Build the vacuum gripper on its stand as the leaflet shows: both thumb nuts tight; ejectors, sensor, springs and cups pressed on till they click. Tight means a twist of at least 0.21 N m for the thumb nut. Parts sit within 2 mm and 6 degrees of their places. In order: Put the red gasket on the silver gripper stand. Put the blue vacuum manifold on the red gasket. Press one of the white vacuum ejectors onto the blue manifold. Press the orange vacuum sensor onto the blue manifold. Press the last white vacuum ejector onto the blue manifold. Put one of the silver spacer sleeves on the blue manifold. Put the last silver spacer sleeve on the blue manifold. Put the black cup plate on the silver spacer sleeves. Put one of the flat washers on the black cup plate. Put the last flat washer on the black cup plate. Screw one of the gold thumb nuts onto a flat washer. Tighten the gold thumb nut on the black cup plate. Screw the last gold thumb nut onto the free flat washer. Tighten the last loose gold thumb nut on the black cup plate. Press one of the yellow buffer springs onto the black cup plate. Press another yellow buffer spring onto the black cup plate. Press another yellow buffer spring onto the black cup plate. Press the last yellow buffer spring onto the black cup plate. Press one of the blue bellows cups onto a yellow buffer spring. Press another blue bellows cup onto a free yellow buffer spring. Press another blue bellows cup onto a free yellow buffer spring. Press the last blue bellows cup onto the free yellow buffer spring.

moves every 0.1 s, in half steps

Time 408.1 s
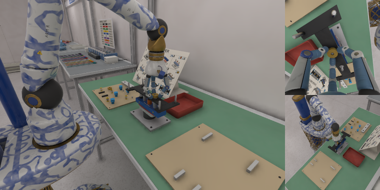C526 R509567394500600500406500533027t500479647i518512648m481511647e442470364

R502500501500490500500m504497500
R502500501500540500500m502499500
R500500500500580500500t500505498i493495497m503498498
R500500500500602500500t500509497i487493495m507495496
R500500500500612500500t500511496i486493494m510492494
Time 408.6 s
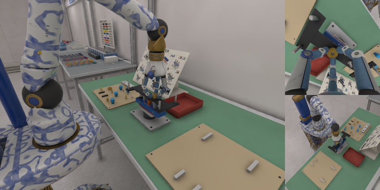C526 R510568394500600500439500579024t500480647i517510646m484511646e442470365

R500500500500612500500i487494495m509492495
R500500500500612500500
R500500500500612500500m509492495
R502500501500614500500
R502500501500614500500
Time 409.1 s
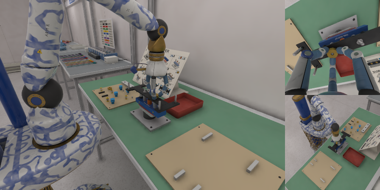C526 R510568394500600500540500592023t500480647i516511647m483510646e441470367

R500500500500612500500
R500500500500612500500
R500500500500614500500
R500500500500612500500
R500500500500612500500
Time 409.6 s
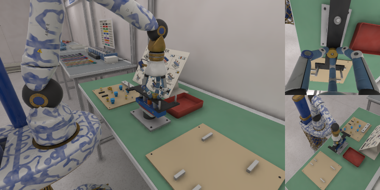C526 R510568394500600500599500510023t500480647i516511647m483510646e440470369

R500500500500614500500
R499500502500612500500
R499500502498612499500
R499500502498612499500
R500500500500612500500i490493495m510491494e500500500
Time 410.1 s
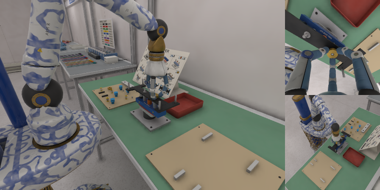C526 R510568394500600500557500418023t500481647i515512647m482511646e440470371

R500500500500614500500
R500500500500614500500
R499500502500612500500
R499500502500610500500t500507497i493494497m508493496
R499500502500598500500t500502499i497498499m503498499
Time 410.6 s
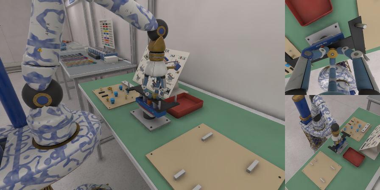C526 R510568394500600500457500409024t500481647i516512647m483511646e439470372

R499500502500578500500t500499500i501500500m499500500
R499500502500544500500t500499500
Rt500498500i501501500m498500500
R502500501498502499500t500497500m498500500
Rt500494500i504503499m495502500
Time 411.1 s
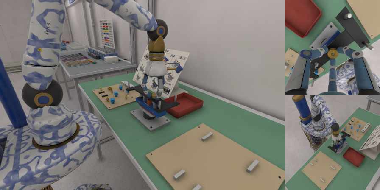C526 R510568394500600500434500425030t500477647i518513647m480512647e439470373

R500500500500500500500t500493500i507503499m493503500
Ri506502500m495503500
R500498500500480500500i504500500m498501500
R500498500500450500500
R500500500500420500500
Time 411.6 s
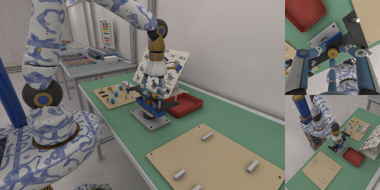C526 R510568394500600500455500411042t500471647i525515647m475514647e439470373

R501500498500400500500
R501500498500392500500
R500500500502388501500
R500500500502388501500
R500500500500388500500
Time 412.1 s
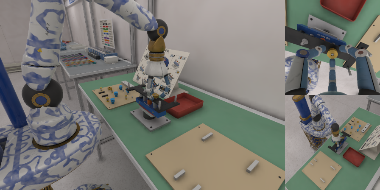C526 R510568394500600500554500416042t500471647i525515646m475514647e440470371

R500500500500388500500
R500498500500388500500
R500498500500388500500
R500500500500388500500
R500500500499388502500
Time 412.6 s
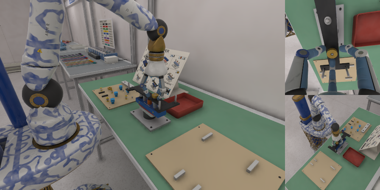C526 R510568394500600500600500505042t500471647i525515646m475514647e440470369

R500500500499388502500
R500500500500388500500
R501500498500388500500
R501500498500388500500
R500500500502388501500
